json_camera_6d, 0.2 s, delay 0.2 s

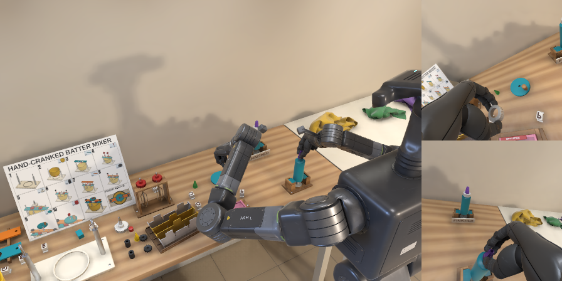R 366 53 1413, -26 72 64, 11 -64 76, 9, tips 16 33 124, 24 56 126, 6 58 124, -10 43 56, -22 42 51. L 69 98 1339, 4 81 58, 69 40 -61, 25, tips 15 -25 124, 24 -66 126, 6 -64 125, -10 -43 56, -22 -41 51. Base. Camera 1059, -4 -81 -58
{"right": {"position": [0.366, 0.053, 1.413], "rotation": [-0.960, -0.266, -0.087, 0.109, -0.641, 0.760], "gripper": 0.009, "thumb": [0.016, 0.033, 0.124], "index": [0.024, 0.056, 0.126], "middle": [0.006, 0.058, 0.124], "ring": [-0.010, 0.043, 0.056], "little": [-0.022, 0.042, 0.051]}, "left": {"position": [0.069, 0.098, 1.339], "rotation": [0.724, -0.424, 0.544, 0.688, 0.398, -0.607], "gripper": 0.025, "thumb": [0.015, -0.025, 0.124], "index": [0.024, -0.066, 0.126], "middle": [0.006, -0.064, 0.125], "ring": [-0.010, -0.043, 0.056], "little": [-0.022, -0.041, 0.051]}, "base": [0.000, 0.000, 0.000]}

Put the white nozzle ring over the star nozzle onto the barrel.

{"right": {"position": [0.366, 0.053, 1.413], "rotation": [-0.960, -0.266, -0.088, 0.108, -0.641, 0.760], "gripper": 0.015, "thumb": [0.016, 0.031, 0.124], "index": [0.024, 0.060, 0.126], "middle": [0.006, 0.062, 0.125], "ring": [-0.010, 0.042, 0.056], "little": [-0.021, 0.041, 0.051]}, "left": {"position": [0.069, 0.098, 1.339], "rotation": [0.724, -0.424, 0.544, 0.688, 0.397, -0.607], "gripper": 0.010, "thumb": [0.016, -0.040, 0.120], "index": [0.022, -0.057, 0.123], "middle": [0.006, -0.058, 0.123], "ring": [-0.010, -0.043, 0.056], "little": [-0.021, -0.041, 0.051]}, "base": [0.000, 0.000, 0.000]}
